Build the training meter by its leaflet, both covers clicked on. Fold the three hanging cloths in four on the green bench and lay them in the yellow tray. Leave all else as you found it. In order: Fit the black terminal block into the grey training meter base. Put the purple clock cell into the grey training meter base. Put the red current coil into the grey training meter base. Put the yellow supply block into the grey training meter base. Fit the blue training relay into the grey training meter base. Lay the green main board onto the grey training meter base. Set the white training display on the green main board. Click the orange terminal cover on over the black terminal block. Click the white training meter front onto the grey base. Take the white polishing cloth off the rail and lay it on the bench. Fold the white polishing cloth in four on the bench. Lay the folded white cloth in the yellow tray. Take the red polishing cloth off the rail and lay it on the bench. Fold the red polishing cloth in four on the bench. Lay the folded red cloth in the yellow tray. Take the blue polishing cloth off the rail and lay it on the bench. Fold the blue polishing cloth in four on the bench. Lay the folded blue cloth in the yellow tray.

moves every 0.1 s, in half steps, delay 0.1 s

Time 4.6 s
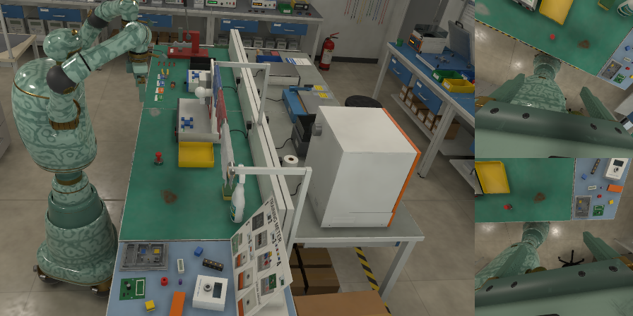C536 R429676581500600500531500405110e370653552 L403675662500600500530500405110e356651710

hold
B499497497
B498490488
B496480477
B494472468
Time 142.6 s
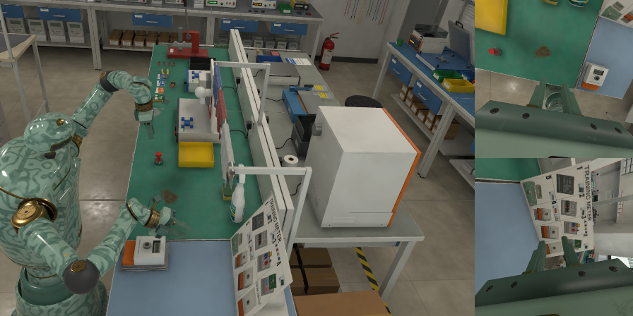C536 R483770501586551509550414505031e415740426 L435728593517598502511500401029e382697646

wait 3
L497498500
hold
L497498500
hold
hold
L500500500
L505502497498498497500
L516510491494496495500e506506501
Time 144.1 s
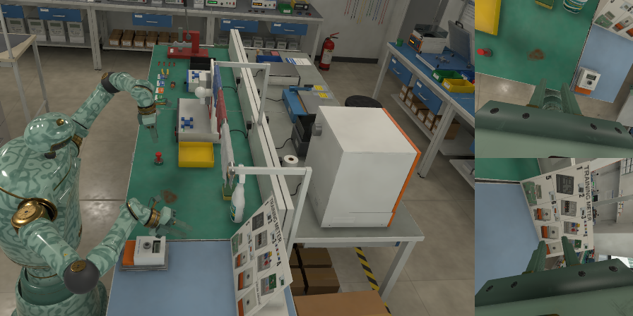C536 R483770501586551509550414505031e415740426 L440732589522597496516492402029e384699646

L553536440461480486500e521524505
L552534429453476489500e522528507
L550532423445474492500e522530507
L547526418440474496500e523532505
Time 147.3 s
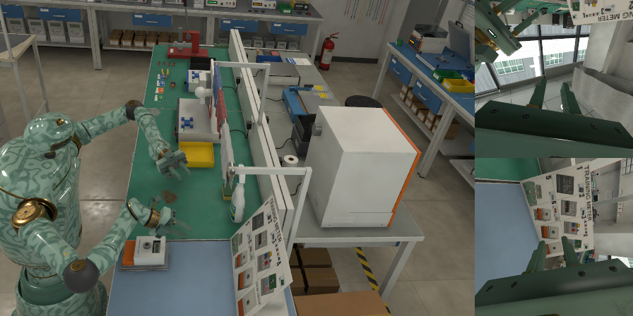C536 R483770501586551509550414505031e415739426 L474731537554488417580475555029e406729644

hold
R500496500501500494500 L500498503496500501500
R504492502501500487500 L500500507488498504500
R506488505502500479500 L504502512479496508500
R509482509503500473500 L505504514473496510500
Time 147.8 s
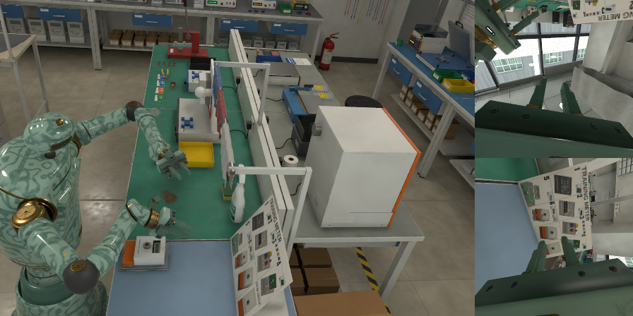C536 R483769501588547510547412505031e415740426 L474731537555486417580478556029e406731644

R510478507504500470500 L507506517468496510500
R511476509504500468500 L507506517465496510500
R510478510504500468500 L507506517464496511500
R509478509504500468500 L506504518464496511500
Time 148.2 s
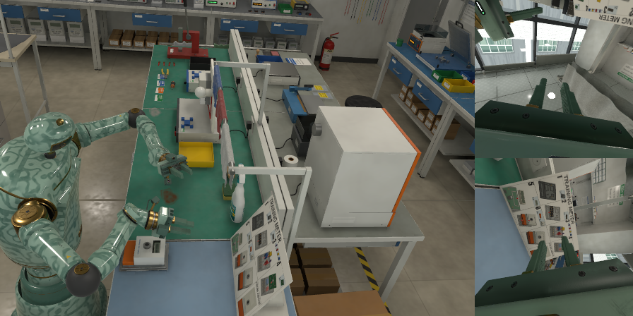C536 R486765503596528510528404503031e415744427 L476732541559472424579497562029e407742645

R509478509504500468500 L506504518466496512500
R509478509504500468497e509516509 L507506517466496512500e503546493
R507478510502500469497 L508506519466496512500
R507478507502500469500 L509506520465494510500
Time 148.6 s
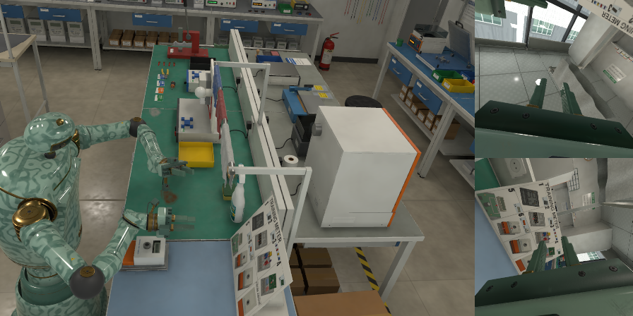C536 R488761505599505511505400500028e417749428 L478734544563460434576519562029e408753645

R507480507504500468500 L508504519465494510500
R506480508504500468500 L508506519466496512500
R506480508504500468500 L509506520466496512500
R506478508504500468500 L509504520465494510500
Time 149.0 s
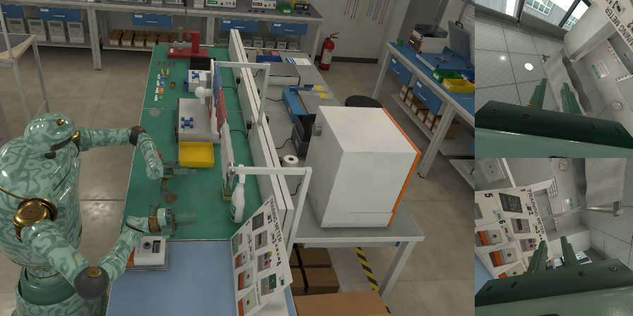C536 R490756506597479511479402497028e420754432 L480735549570450449571543556029e407766641

R510476510504500468500e515510521 L512504521465496505500e501542477
R514474512504500470500 L515504524466500497500
R516470516504500470500 L518502529466500490500
R517472517504500470500 L519504531465500488500
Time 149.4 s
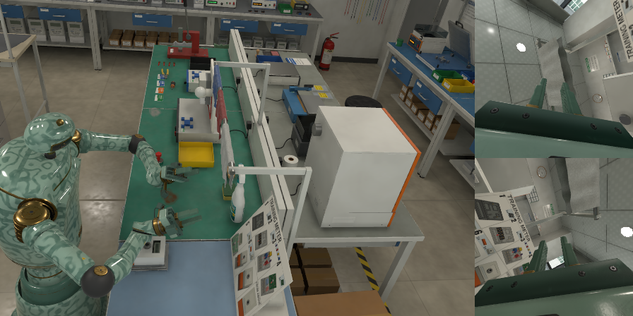C536 R492752508591460510460408495028e422756435 L483736553572442462569556546029e407773638

R516472516504500468500 L521502529466500487500
R516472516504500468500 L521500529466500487500
R516472516504500470500 L522500531465500488500
R516472516504502470500e519504541 L522502531465500488500
